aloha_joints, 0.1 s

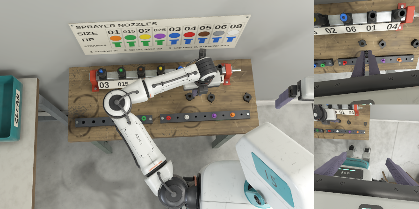R joints 152 22 -95 79 -34 116 -112, 300 -100 494, 0 0 -100, 0 -100 0, 128. L joints 99 40 -96 107 97 -88 78, 432 159 119, -1 0 -100, 19 -98 0, 11. Torso joints 385. Base. Camera 46 279 1399, 25 2 -97, 6 -100 -1
[1.733, 0.700, -1.679, 1.874, 1.693, -1.536, 1.359, 0.08, 2.647, 0.389, -1.663, 1.386, -0.592, 2.018, -1.954, 1.00, 0.385, 0.000, 0.000, 0.000]

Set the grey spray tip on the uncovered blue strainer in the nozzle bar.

[1.748, 0.701, -1.656, 1.705, 1.709, -1.587, 1.193, 0.06, 2.647, 0.389, -1.663, 1.386, -0.592, 2.018, -1.954, 1.00, 0.385, 0.000, 0.000, 0.000]
